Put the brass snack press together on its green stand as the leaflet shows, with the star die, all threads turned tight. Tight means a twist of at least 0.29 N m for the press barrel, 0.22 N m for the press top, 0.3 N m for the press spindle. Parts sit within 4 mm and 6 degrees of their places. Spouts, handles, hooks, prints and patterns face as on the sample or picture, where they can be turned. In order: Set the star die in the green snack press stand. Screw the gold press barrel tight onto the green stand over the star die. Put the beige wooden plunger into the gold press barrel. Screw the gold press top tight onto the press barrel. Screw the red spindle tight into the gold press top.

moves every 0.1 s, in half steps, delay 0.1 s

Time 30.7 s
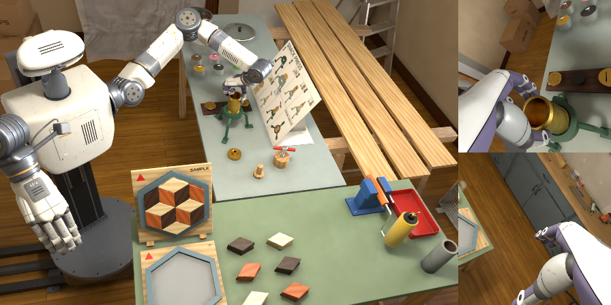C548 R429687355500600500569500428096t515488623i521606624m504606625r487607622l472604602e342684367 L528761560499600500580501440053t514489625i523421625m506421625r490460566l478461560e477694577

L499498497501476498500t501501500i500505500m500505500e507444447
Li500505500m500501500
Lt501494500i500504500m500504499r500500499
Lt501485498i499507499m500507498r500500497l501500497
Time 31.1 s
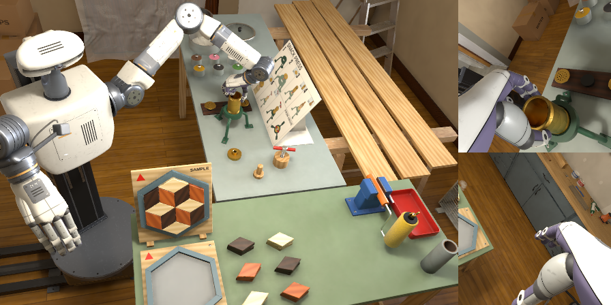C548 R429688355500600500569500428096t515488623i521606624m504606625r487607622l472604602e342684367 L528761560500600501588500452051t515489625i524424626m506423626r490460566l478461560e479681566

L501500498500508500500t501478497i499509498m500510497e499494494
L503500499500546500500r500500497e488478489
L502500501500588500500t501479497i499513498m500512497r500500497l501499497
L502500501500612500500
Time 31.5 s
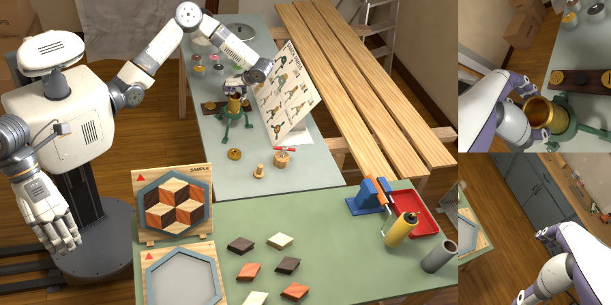C548 R429688355500600500569500428096t515488623i521606624m504606625r487607622l472604602e342684367 L528761560500600500575500434047t515486624i524424625m506424625r490460563l479461557e478679565

L502500501500614500500r500500497
L503500499500614500500r500499497l500500498
L503500499500614500500
L503500499500616500500t501479496r500499497l500500498e415486539
